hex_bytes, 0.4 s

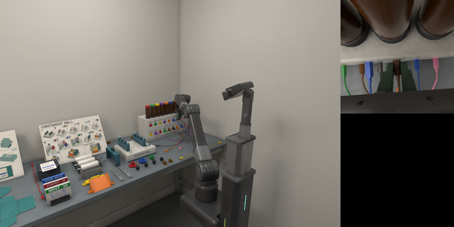R 75 576 1901, -27 90 34, 79 0 62, 12. Base. Camera 732, 0 27 96, 100 1 0

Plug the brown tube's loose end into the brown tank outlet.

79D8067E38007E27FCC7A80F7FD807
